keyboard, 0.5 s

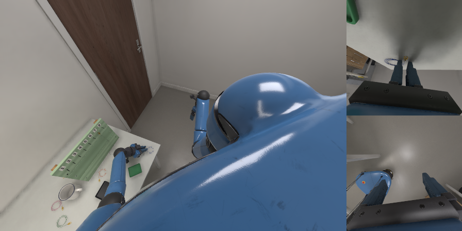R 179 742 517, -2 100 8, 72 -4 69, 94. L -230 923 307, 51 76 40, -62 0 78, 14. Base. Camera 943, 0 82 57, 100 0 0

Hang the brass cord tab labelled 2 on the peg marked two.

L> f4 x3
